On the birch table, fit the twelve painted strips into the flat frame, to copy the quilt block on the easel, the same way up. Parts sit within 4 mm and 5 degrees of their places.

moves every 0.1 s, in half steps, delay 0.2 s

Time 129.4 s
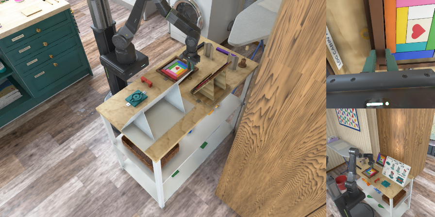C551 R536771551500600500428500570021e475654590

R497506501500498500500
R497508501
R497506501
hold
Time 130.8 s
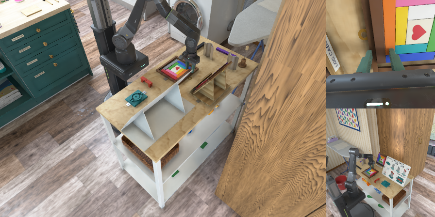C551 R536772551500600500428500569038e476654590

R528452523500478500500
R547446537500468500500
R562446549500462500500
R571450557500460500500
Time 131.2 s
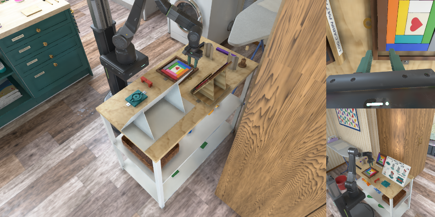C551 R544760558499600500416500554038e474652593

R574450559501458498500
R576450560501458498500
R577450558500458500500
R577450558500458500500
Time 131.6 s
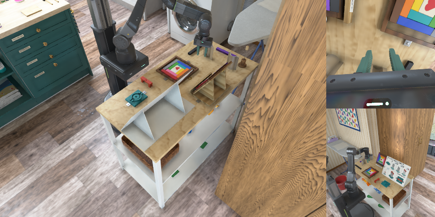C551 R559751569500600500404500528038e480655599

R576452560501460498500
R577458561501460498500
R581466563500458500500
R582482564500458500500
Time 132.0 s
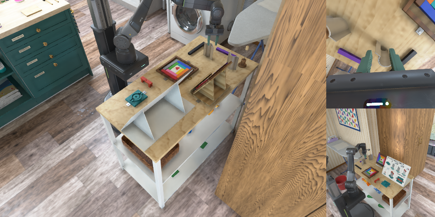C551 R579740584500600500400500493038e489661604

R581502563501458498500
R573532556501458498500
R563560547500460500500
R543578532500460500500
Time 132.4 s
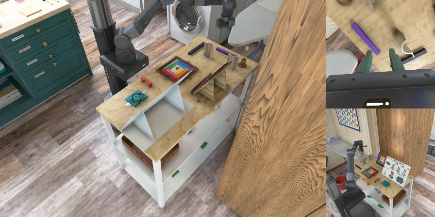C551 R595741596500600500406500465038e504675611

R525582521501458498500
R510572511501458498500
R502560504501462498500
R500544500501472498500
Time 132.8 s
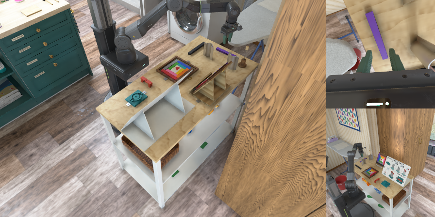C551 R602759601499600500422499437038e511685613

R498530499500482500500
R497514501500490500500
hold
hold
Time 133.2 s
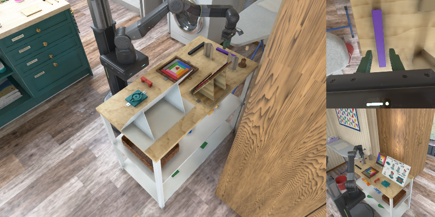C551 R602766601500600500433500426038e513687613

R497498501
R498502499
R497512501
R497522501
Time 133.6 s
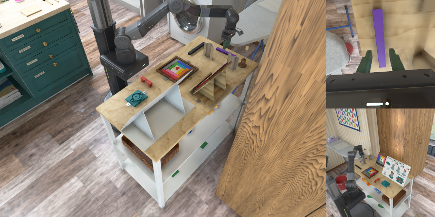C551 R602767602500600500433500425038e513687613

R497530501
R497532498
R498524499
R497516501
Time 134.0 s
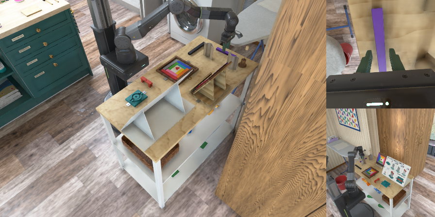C551 R602774601500600500433500426038e514689613

R497508501
hold
hold
R497498501500500500478
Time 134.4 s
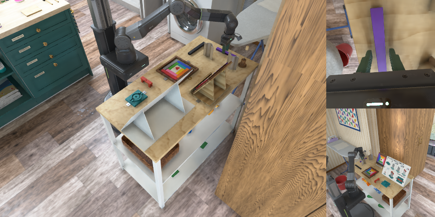C551 R602776602500600500433500426038e514690613

hold
hold
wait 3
R497494498500500500494
R497484498
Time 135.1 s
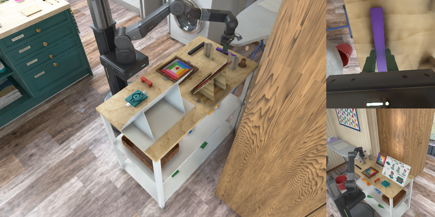C551 R602776602500600500433500426021e514690613

R497472501
R497456501
R496440500
R492422497
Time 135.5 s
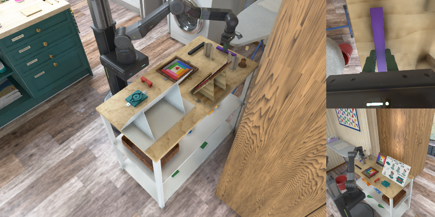C551 R602769601500600500433500426021e513688613

R486410496
R478404493500502500500
R467404489
R451412481
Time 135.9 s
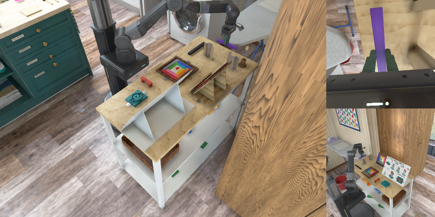C551 R600752601500600500433500426021e509681613

R433426474
R418454469500502500500
R408482465
R405508463
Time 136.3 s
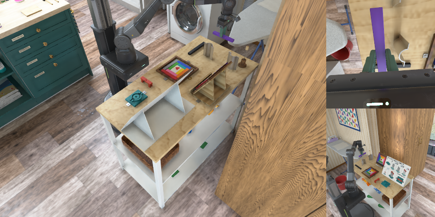C551 R586737595500600500432500427021e495666610

R405524463
R409536464
R411542465
R413546466500502500500
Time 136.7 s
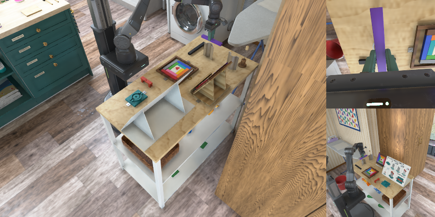C551 R566741587500600500432500427021e480654607

R413546466
R413546466
R414546467
R421544471499502502500
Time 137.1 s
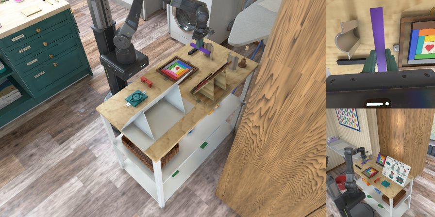C551 R547752579500600500431500427021e470649604

R432542473
R447540478
R460538484
R475532491
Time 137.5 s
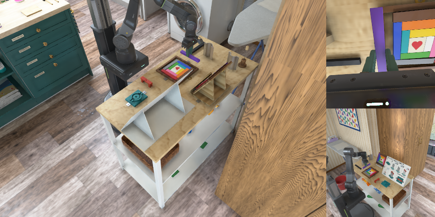C551 R533762574500600500431500428021e465647602

R486524496
R494512498
hold
hold
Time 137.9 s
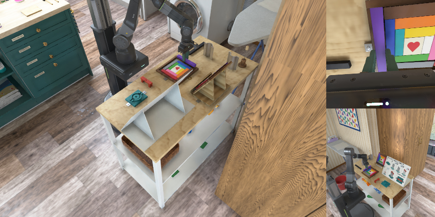C551 R529768572499600500431500428021e466647601

R499506502
R501512503501502498500
R499512502
R497510498
R495506497
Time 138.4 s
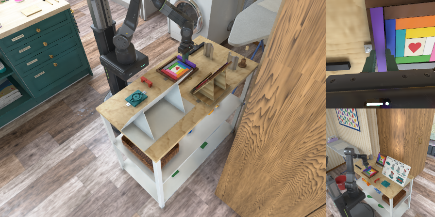C551 R529770573500600500430500428021e468648600

R493502496
R495502497
R497504498
R498506499
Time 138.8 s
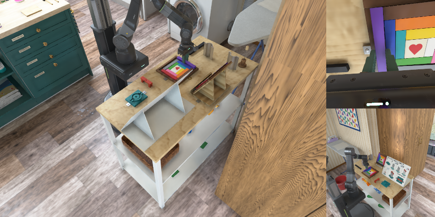C551 R529771572500600500430500428021e468648600

R497506501
R497504501
hold
hold
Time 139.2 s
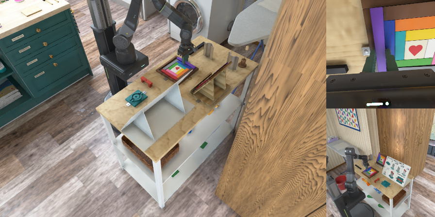C551 R529773572500600500430500428021e469649600

hold
R498500499498500499517
hold
R497498501500500500500
hold
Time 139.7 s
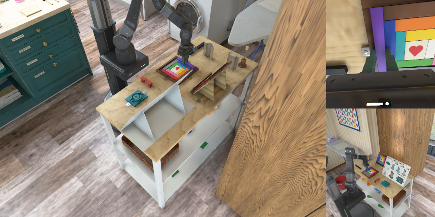C551 R529773572500600500430500428038e469649600

hold
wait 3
R499488502
R501476506500506500500
R508470517500520500500
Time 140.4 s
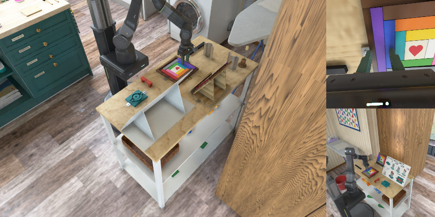C551 R529772572500600500430500428038e469648600

R517470530500534500500
R526476545500546500500
R532484558500554500500
R538490567500558500500
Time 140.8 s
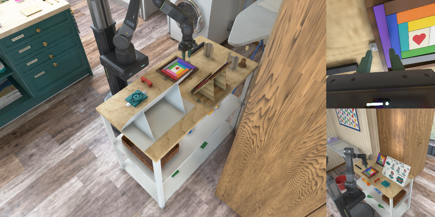C551 R533766578500600500415500447038e467647603

R541492573500558500500
R543496577501558498500
R544496576501558498500
R544496573501558498500
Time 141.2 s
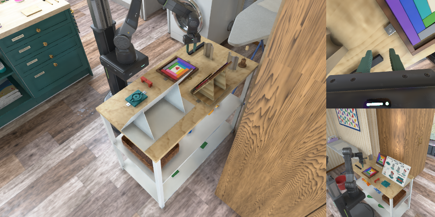C551 R542765594500600499401500489038e470649610

R540494571501558498500
R536496563500558500500
R530500554501558498500
R524504544501558498500
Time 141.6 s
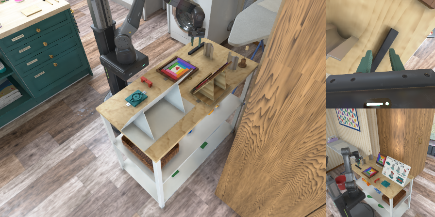C551 R551764610500600499406500533038e476652616

R520504536501554498500
R514508526500542500500
R508510514500526500500
R503506507501512498500
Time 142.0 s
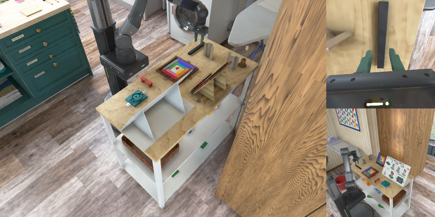C551 R556766618500600499427500568038e480655620

hold
hold
R497512498500500500500
R497524498
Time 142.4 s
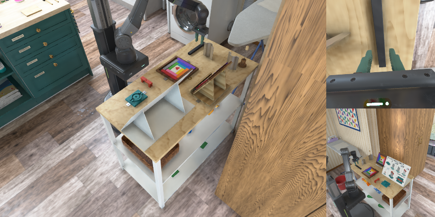C551 R557766619500600500429500571038e480655620

R497532498
R497532498
R497526498
R497516501
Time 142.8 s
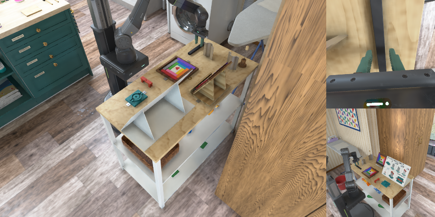C551 R557773618500600500429500571038e483657621

R497506501
hold
hold
R498498499500500500478
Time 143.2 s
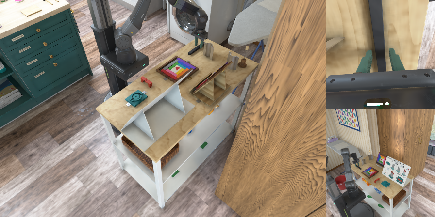C551 R556775618500600499429500571038e484658621

hold
hold
hold
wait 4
R497496501
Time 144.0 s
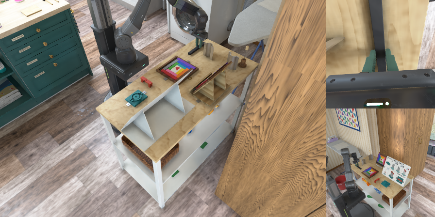C551 R556775618500600499429500571021e484658621

R497486501500500500494
R497472498
R489456491
R476448482
R451454464
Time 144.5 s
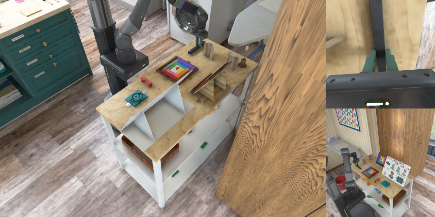C551 R556771618500600499429500571021e481656620

R432468447
R419482437
R412494433
R411498432
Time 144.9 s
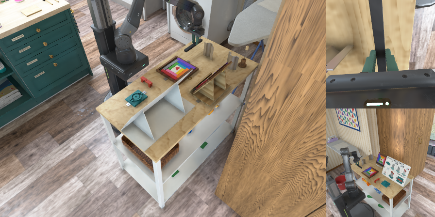C551 R545763609500600500429500571021e469648615

R412500433500498500500
R412500433
R414498431
R418500436
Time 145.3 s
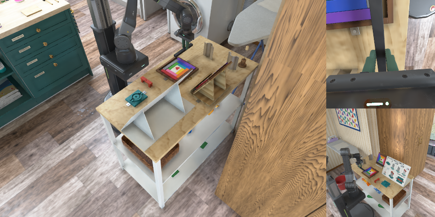C551 R523763592501600500428500570021e455643609

R427504444499500502500
R440510453
R454516461
R470520476
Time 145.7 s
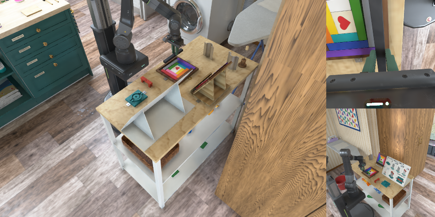C551 R509763581500600500429500570021e446640605

R483520489
R493514496
hold
hold
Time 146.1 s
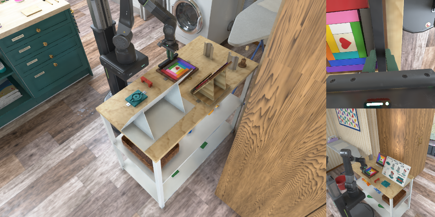C551 R503768576500600500429500570021e447641604

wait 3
R500500500
hold
R500500500
hold
hold
R500504500500498500500
R500508500
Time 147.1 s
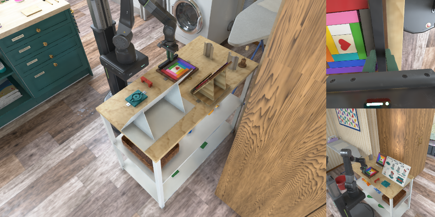C551 R503768576500600500429500570021e448641604

R500510500
R501508498
R503506495
R504504493501500498500
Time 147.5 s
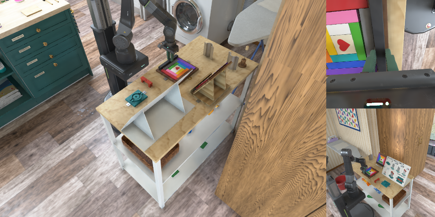C551 R503770576500600500428500569021e450641603

R503502495
R502502497502500497500
R501502498502500497500
R498504499502500497500
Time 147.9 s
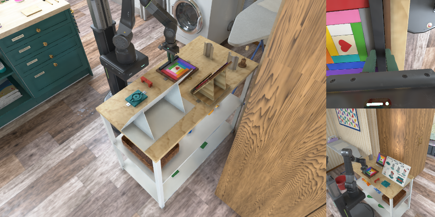C551 R504771575501600501428500569021e451642602

R498504496
R496502495
R497502498499500502500
R498506499
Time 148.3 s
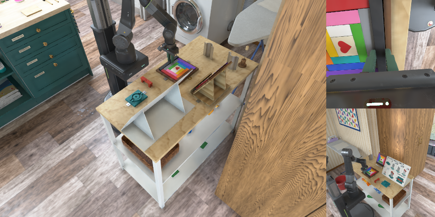C551 R504772575502600502428500569021e451642602

R500504500497500501500
hold
hold
hold
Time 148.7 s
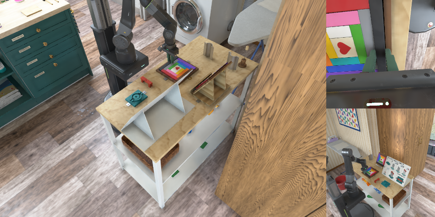C551 R504773575501600501428500569021e452642602

R500500500500500500517
hold
hold
hold
hold
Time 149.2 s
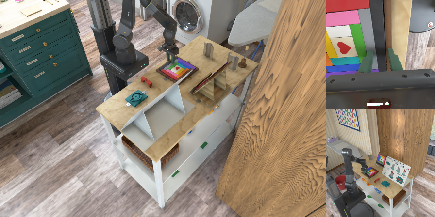C551 R504773575501600501428500569038e453642602

hold
R498488499
R497474501
R494462501499500502500
R492452502
R488438504
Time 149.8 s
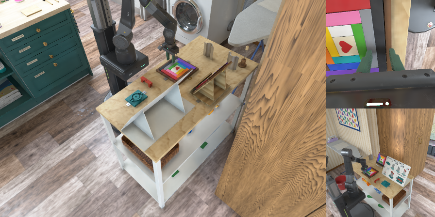C551 R504769575501600501428500569038e448641603

R482426510
R473420513
R463422517499500502500
R459432519
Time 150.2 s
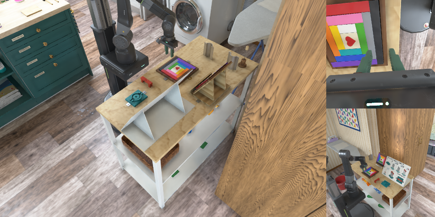C551 R501755576501600500428500569038e432638607

R460442518
R463454517
R469464516
R476476511
